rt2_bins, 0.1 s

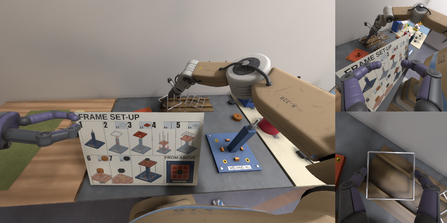R 650 -159 31, 46 19 -86, 38 -93 0, 108, tips 0 -64 146, 0 61 147. L 310 143 302, 29 -86 -42, -85 -43 31, 40, tips 0 29 130, 0 -28 130. Base. Camera 106 -17 506, 68 -16 -72, -23 -97 0

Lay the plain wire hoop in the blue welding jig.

0 126 132 138 128 126 130 66 128 128 128 128 128 128 128 128 128 128 128 128 174 128 128 128 128 128 128 128 128 128
